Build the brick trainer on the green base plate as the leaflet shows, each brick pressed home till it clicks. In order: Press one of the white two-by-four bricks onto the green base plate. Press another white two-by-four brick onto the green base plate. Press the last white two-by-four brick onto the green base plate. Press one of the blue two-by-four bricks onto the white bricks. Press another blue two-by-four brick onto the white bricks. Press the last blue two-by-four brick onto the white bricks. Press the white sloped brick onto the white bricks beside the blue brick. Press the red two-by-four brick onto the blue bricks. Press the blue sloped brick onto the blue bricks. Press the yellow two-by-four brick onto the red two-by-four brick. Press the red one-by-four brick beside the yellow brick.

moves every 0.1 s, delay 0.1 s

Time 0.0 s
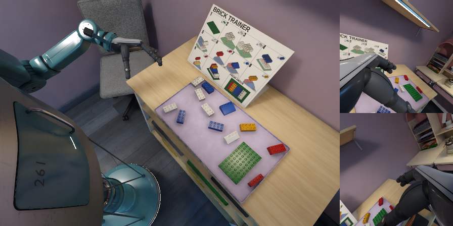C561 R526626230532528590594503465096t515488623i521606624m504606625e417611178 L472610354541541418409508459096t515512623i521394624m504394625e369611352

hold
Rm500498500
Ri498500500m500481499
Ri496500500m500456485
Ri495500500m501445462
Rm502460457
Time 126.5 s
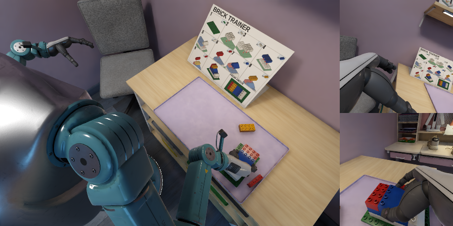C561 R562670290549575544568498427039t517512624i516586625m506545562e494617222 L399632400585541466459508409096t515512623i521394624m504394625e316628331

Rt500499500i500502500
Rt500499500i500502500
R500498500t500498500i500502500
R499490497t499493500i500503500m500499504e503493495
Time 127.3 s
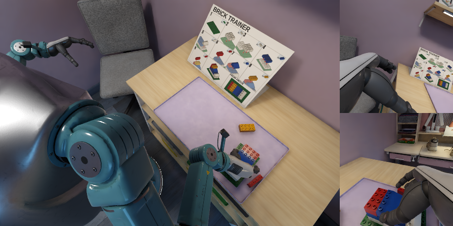C561 R562665288549575544568499427047t516505624i515590625m506545569e495615220 L399632400585541466459508409096t515512623i521394624m504394625e316629331

Ri500499500m500499504
Rt499503500i500498500m500499503
Rt499508500i500492500
Rt500512500i500488500m500500501
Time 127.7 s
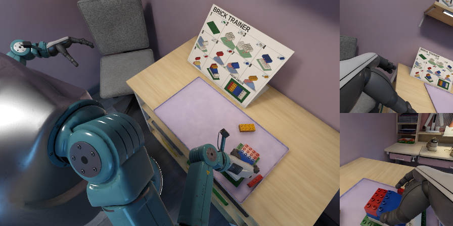C561 R562665288549575544568499427043t515507624i515587625m506543574e495615220 L399632400585541466459508409096t515512623i521394624m504394625e316629331

Rt500511500i500488500
Rt500510500i500489500
Rt500508500i500495500
Rt500498500
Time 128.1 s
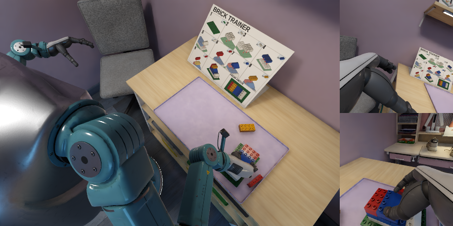C561 R562665288549575544568499427023t515520624i515572626m506543574e495615220 L399632400585541466459508409096t515512623i521394624m504394625e316629331

Rt501506499i501490498m500500499
Rt500501500i500498500m500501500
Rt500505499i500496499
Rt501511498i501491498m500500497
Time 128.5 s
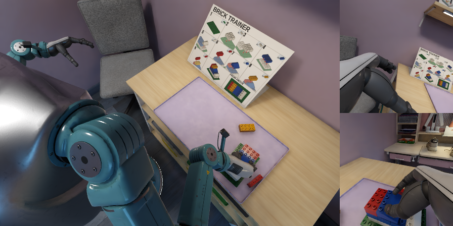C561 R562665288549575544568499427017t515523624i516567625m506544574e495615220 L399632400585541466459508409096t515512623i521394624m504394625e316629331

R500503500t500501500i500502500m500499500
R500505500m500500501
R500506500
R499505500
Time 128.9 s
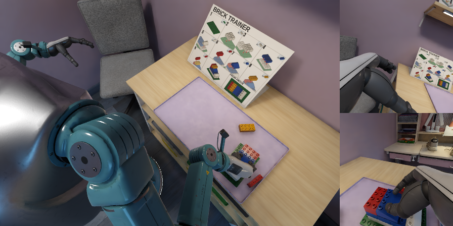C561 R562667288549575544568499427015t516526624i516568625m506544574e495615220 L399632400585541466459508409096t515512623i521394624m504394625e316629331

R499507499
R499509500t498497501
R499511500t497496501i499502501
R499513500498500500500t497501500i499498500m500500499
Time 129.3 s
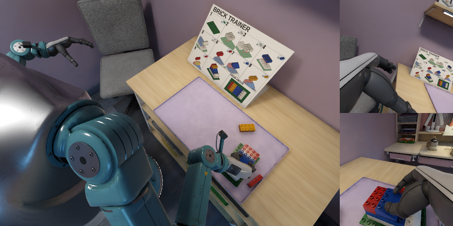C561 R561667288550574545568498427014t518527624i516569625m506544574e493616220 L398632400585541466459508409096t515512623i521394624m504394625e316628331

R499514500497500499500t497505499i500494499m500500497
R499516499499500501500t497504499i500495499
R500517499502501505500m500500497e502500501
R500518499501501504500t495502500m500500497
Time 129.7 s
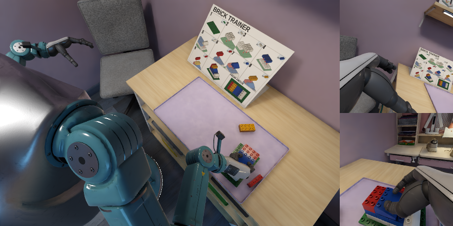C561 R560668288550573545568498427011t522529623i517567625m506544571e493616220 L398632400585540466459508409096t515512623i521394624m504394625e316628331

R500518500496500500500t494502500m500500497
R502501500500500501500t494503500i499496499m500500497
Rm500500497
Ri500497500m500500497
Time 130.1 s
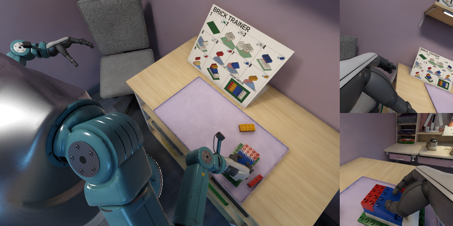C561 R560668288550573546568499427008t518531623i516564624m506544568e492616220 L399632400585541466459507409096t515512623i521394624m504394625e316629331

Rm500500497
Ri500498500m500500497
Rm500501498
R501500500t498498500i499501500
R503492502t498492502i499507502m500499509
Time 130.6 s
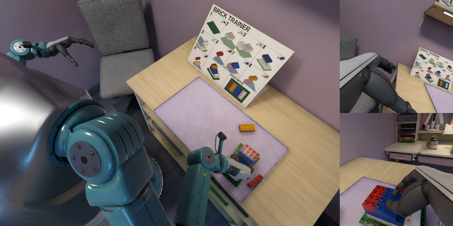C561 R561668288550573546568499427005t517533623i516562624m506545563e493615220 L399632400585541466459508409096t515512623i521394624m504394625e316628331

R505482503t498490502m500499510e509493498
R504484502t499493501i500505501
Rt500498500m500500502
Rm500500502
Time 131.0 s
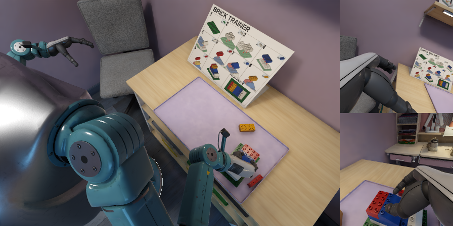C561 R562663288550574546568499427017t515524624i515569626m507543573e495613219 L399632400585541466459508409096t515512623i521394624m504394625e316628331

Rt500501500
R502497504t500495500i499505500
R506492510t500489500i499511500
R510491515500496501500t500485500i500515500
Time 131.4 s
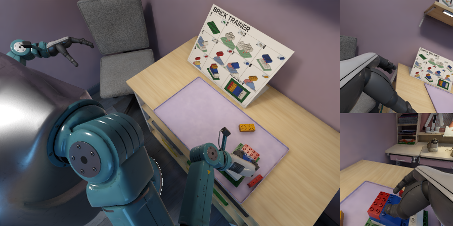C561 R563662290550574546568499427021t515522624i515572626m507543574e496614220 L399632400585541466459508409096t515512623i521394624m504394625e316628331

R512493519499490501500t500483500i500517500e520491503
R513496520499486501500t500486500i500513500
R514499520499483501500
R514501519498482502500
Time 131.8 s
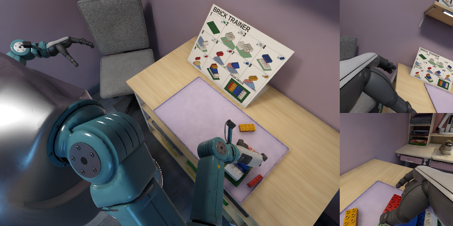C561 R568659298542575552579499438049t515503625i515591626m507543574e503611222 L399632400585541466459508409096t515512623i521394624m504394625e316628331

R513502519498483502500e522482502
R513503520499483501500e523483505
R513505520499483501500
R513507520498482501500
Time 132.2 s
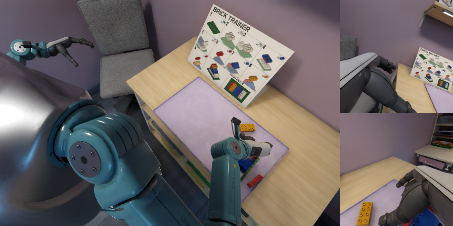C561 R573661307526577559592500460052t515501624i515592626m507543574e512604223 L399632400585541466459507409096t515512623i521394624m504394625e316628331

R512508520498482501500
R511511518498483501500
R509513516498484500500
R507513513499486500500
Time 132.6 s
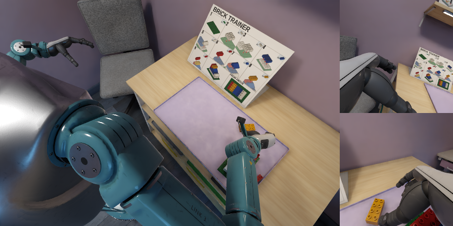C561 R577666316507579561599500488052t515501624i515592626m507543574e523598229 L399632400585541466459508409096t515512623i521394624m504394625e316628331

R504512508499489500500e512494511
R502508504499493500500
hold
hold
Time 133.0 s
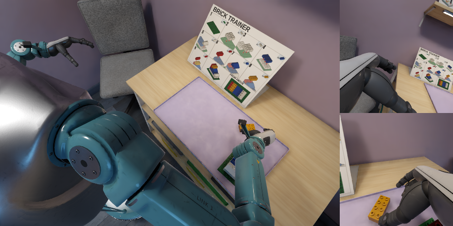C561 R578669318501580560600500499052t515501624i515592626m507543574e526596232 L399632400585541466459508409096t515512623i521394624m504394625e316628331

R499502501
R498511511
R497519521500499501500
R498521520
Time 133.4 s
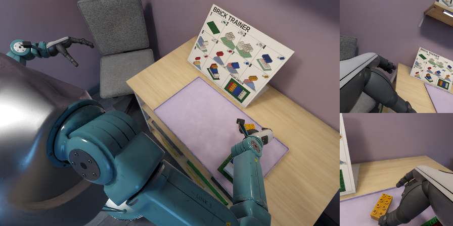C561 R578674323500580560600500500052t515501624i515592626m507543574e526601236 L399632400585541466459508409096t515512623i521394624m504394625e316628331

R499520511
R499515504
R499510502
hold
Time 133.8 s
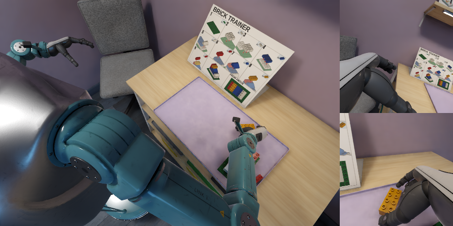C561 R577680326499580560600501500052t515501624i515592626m507543574e524608240 L399632400585541466459508409096t515512623i521394624m504394625e316628331

R500501500
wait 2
Rt500503500i500499500
Rt500508500i500494500
Rt500512500i500490500
Rt500512500i500490500
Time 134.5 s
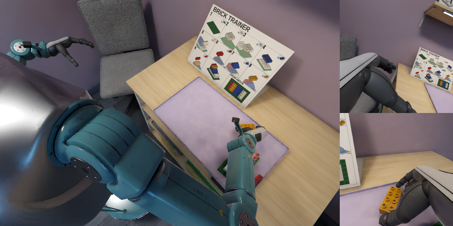C561 R577680326499580560600501500048t515504624i515590626m507543574e524608240 L399632400585541466459508409096t515512623i521394624m504394625e316628331

Rt500509500i500490500
Rt501504500i501495500m500500499
Rt502517498i502483498m500500497
Rt502530495i503471495
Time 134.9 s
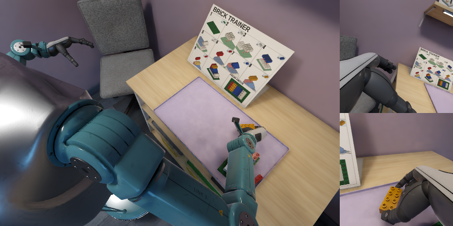C561 R577680326499580560600501500039t515510625i515584626m507543574e524608240 L399632400585541466459508409096t515512623i521394624m504394625e316628331

R500499500t502532494i503469494m500500497
R500491499t502535492i503467492m500500497
R500481498500502500500m500500497
R498474496500506500500m500500497e504484490
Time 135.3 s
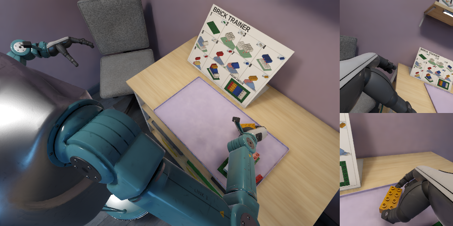C561 R577678326500580560600501500037t515511624i515583625m507544570e524607239 L399632400585541466459508409096t515512623i521394624m504394625e316628331

R496472493500511500500m500500497e501486488
R494471488500515500500e497490487
R493472484500517500500t502533492i503467493m500500497e494494486
R492475480500518500500t502532493i503468494m500500497e491497486
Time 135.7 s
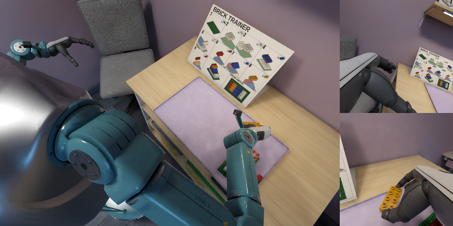C561 R576666321510580559598501482037t515512624i515584625m507544566e525601234 L399632400585541466459508409096t515512623i521394624m504394625e316628331

R490479477500518500500e488501486
R489483474500518499500t502530494i504469495m500501498e485504486
R489487472499518500500i504470495e484506487
R489491470500518500500t502529494m500501499e483507488
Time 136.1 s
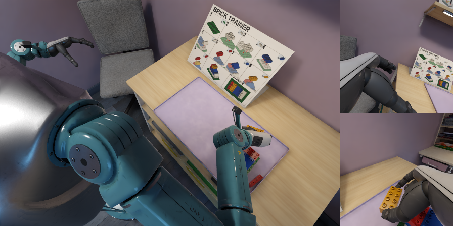C561 R572657311526580555590500457037t515512624i515584625m507544563e520601228 L399632400585541466459508409096t515512623i521394624m504394625e316628331

R489495470500517500500t502530494i503469494e483508489
R489498470500517500500t502531494i502468494e482510491
R489502472499517500500e484510494
R492506478499514500500t502532493i502467493
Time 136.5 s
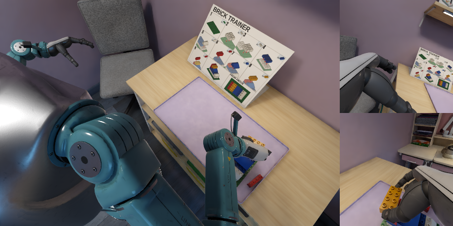C561 R568655298538580547577500436037t515512624i516584625m507545563e513604223 L399632400585541466459508409096t515512623i521394624m504394625e316629331

R495509486500510500500
R497507494500505500500
hold
Rt502531494i503468494
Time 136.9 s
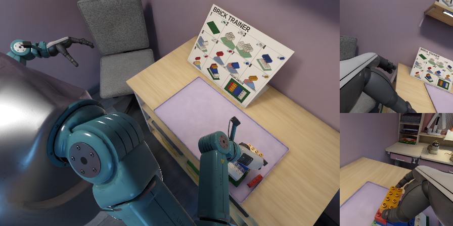C561 R566658293544580541568500427037t515512624i515584625m507545563e508608223 L399632400585541466459508409096t515512623i521394624m504394625e316628331

hold
R500501500
R500507500
R499513501501499501500
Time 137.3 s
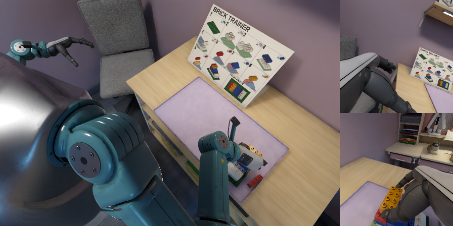C561 R566658293544580541568500427037t515512624i514584625m507545563e508608223 L399632400585541466459508409096t515512623i521394624m504394625e316628331

R499513501
R500510500
R500507500e501501501
R499505500e502500501
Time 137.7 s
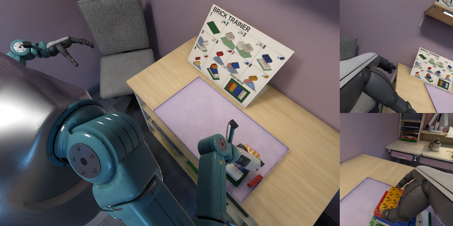C561 R566663293543580542569501428037t515512624i514584625m507545563e507610223 L399632400585541466459508409096t515512623i521394624m504394625e316628331

R499503499
hold
R500501498
hold
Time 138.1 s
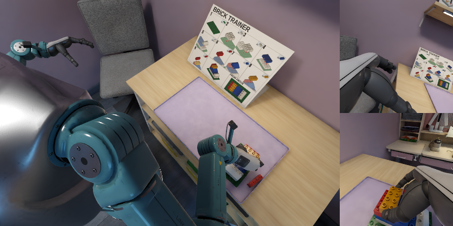C561 R566664293543580542569501428038t515512625i514584625m507545563e508610223 L399632400585541466459508409096t515512623i521394624m504394625e316628331

R501502500
R502502501
R501502502
R499502502
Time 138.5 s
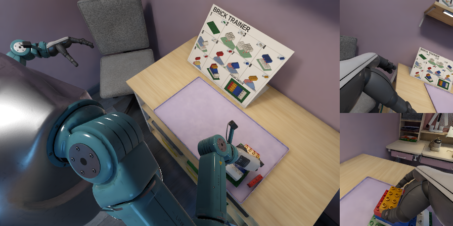C561 R566664293543580542569501428038t515512625i514583625m507545563e508610224 L398632400585541466459508409096t515512623i521394624m504394625e316628331

R498502501
R498502500
R498503500t501532493i504468494
R499505499
R498509499
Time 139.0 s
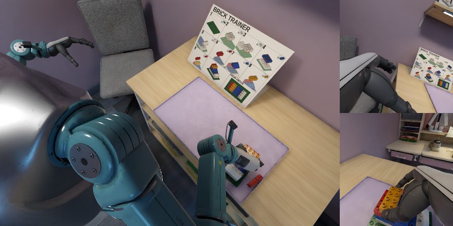C561 R566664293543580542569501428037t516512624i515584625m507545563e507610223 L399632400585541466459508409096t515512623i521394624m504394625e316628331

R498513499t500533493i503466493
R498515499t499533492
R497516499t500534492
R497516498
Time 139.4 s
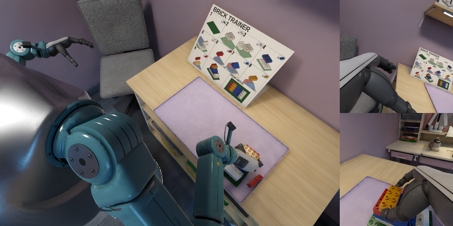C561 R565665292544579543569500428037t518512624i517584626m507545563e506611223 L398632400585541466459508409096t515512623i521394624m504394625e316628331

R496515497
R498514499e501502503
R500514501
R498512499
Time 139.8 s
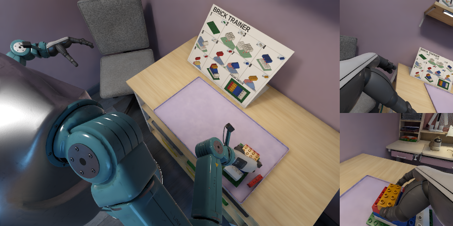C561 R565667292544579543569500428037t521513624i518584626m507545563e506611224 L398632400585541466459508409096t515512623i521394624m504394625e316628331

R496512497
R497512498
R499510500
R502504501
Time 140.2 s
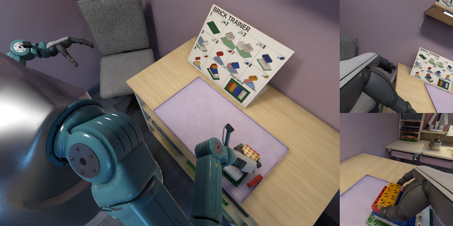C561 R565667292544579543569500428037t521513624i518584626m507545563e506611224 L398632400585541466459508409096t515512623i521394624m504394625e316628331

R504497502
R503497502
Rt500533493i502466493
hold
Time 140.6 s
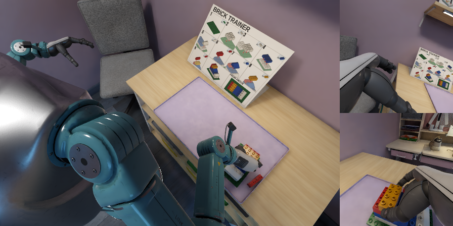C561 R566666293543580542569501428037t517513624i516584625m507545563e506611224 L399632400585541466459507409096t515512623i521394624m504394625e316628331

Rt502531493i503467493
Ri503468494
hold
Rt501520497i502480498
R501499500t500505500i501495500
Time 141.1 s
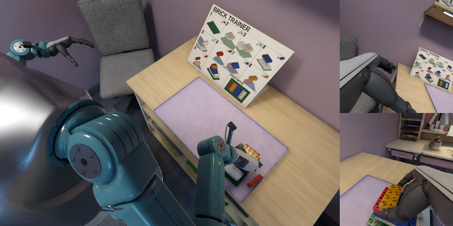C561 R566666293543580542569501428037t517512624i514584625m507545563e507611224 L399632400585541466459508409096t515512623i521394624m504394625e316628331

R501498500t500499500i500501500
Rt500499500i500501500
Rt500499500i500502500
Rt500498500i500502500
